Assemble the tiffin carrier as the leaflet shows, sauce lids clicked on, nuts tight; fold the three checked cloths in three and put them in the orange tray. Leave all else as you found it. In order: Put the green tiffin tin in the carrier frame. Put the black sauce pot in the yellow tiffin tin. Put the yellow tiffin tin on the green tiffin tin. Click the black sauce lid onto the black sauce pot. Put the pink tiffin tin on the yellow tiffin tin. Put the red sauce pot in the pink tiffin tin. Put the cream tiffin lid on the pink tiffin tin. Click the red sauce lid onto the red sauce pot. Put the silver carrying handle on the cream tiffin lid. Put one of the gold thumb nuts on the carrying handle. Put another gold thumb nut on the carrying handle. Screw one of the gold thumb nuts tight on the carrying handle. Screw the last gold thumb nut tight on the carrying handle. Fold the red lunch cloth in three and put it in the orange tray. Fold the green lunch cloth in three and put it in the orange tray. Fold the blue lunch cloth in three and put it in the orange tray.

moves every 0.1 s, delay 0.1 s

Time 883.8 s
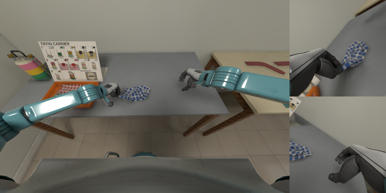C556 R551601337478596514500485599046t515516624i521578625m504578625e624550267 L455625338505599515469516406000t517453622i522442627m505450623e384574267 E500555

R491505500500501510500 L505480507502496499500e503495509
R491505501500501510500 L506479507502496500500
R490505501500501510500 L506479507502497500500
R489505501500501510500 L506479507502497499500
R490505500500501510500 L505479507502496499500
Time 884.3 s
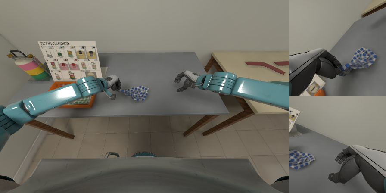C556 R545604338461591514504486599046t515516624i521578625m504578625e624553266 L458614342505598519475520405000t517453622i522442627m505450623e386572271 E500555

R490505500500501510500 L506479507502496499500
R490505501500501510500 L506479506502497500500
R489506501500502510500 L505478505503497500500
R490506500500502510500 L504478504502497499500
R490505500500501510500 L504478504502497499500
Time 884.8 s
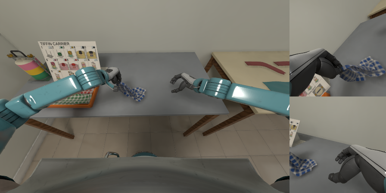C556 R539606338445582515509488599046t515516624i521578625m504578625e623558265 L461603345504597523481524405000t517453622i522442627m505451623e389570276 E500555

R490505501500501509500 L504478503502497500500
R490505501500501509500 L503478502502498500500
R490506500500501510500e497510499 L503477501502498500500e503490508
R490506500500501510500 L503477501502497500500
R490506501500501510500 L503477502502497500500
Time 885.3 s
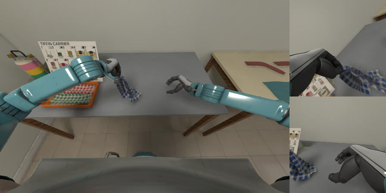C556 R533609338432571516513490599046t515516624i521578625m504578625e621563264 L463591346504596527486527405000t517453622i522442627m505451623e391567280 E500555

R490506501500501510500 L503478502502498500500
R489506500500502510500 L503478502502498500500
R490506500500502510500 L503477501502498500500
R489506500500501510500 L503477501502498500500
R490506501500501510500 L503477502502498500500
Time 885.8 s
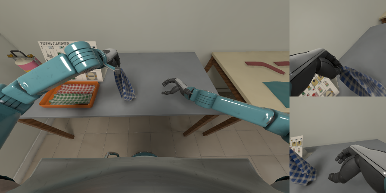C556 R527612339419556518517493598046t515516624i521578625m504578625e617574262 L464578347503595531490531405000t517453622i522442627m505451623e395563285 E500555

R490506501500501510500 L503478502502497500500
R489506501500501509500 L503478502501497500500
R489506500500502509500 L503477501502498500500e506487509
R489505500500502510500 L503477501502498500500
R489505500500501510500 L503478501502498500500
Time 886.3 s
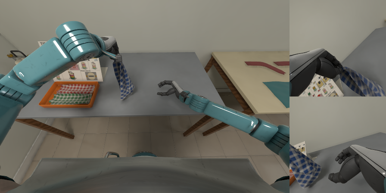C556 R521614339412543520520496598046t515516624i521578625m504578625e613582259 L466567348502594534494534406000t517453622i522442627m505451623e398558289 E500555

R489506501500501510500 L503478502502497499500
R490506501500501509500 L503480502
R491505500500501508500 L503483501501498500500
R494503500500501506500 L501486501
R496502500500501504500 L501490501501499500500
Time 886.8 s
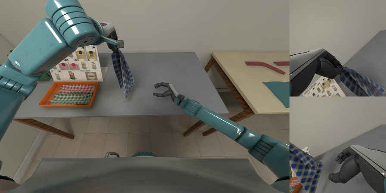C556 R516616339406528521522500598046t515516624i521578625m504578625e605593254 L467556349501593536498536407000t517453622i522442627m505451623e402553293 E500555

hold
R499501500
L500500500
hold
hold
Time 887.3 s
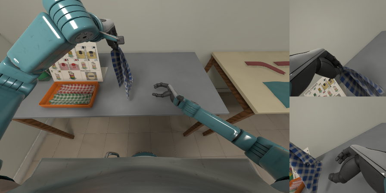C556 R515616339406526522523500597046t515516624i521578625m504578625e603595252 L467554349501593537499537407000t517453622i522442627m505451623e403552294 E500555

hold
hold
hold
hold
hold
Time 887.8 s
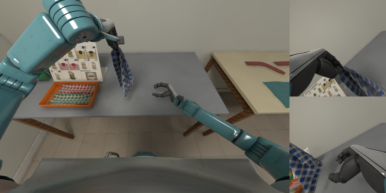C556 R515616339406526522523500597046t515516624i521578625m504578625e603595252 L467554349501593537499537407000t517453622i522442627m505451623e403552294 E500555

hold
hold
hold
hold
hold
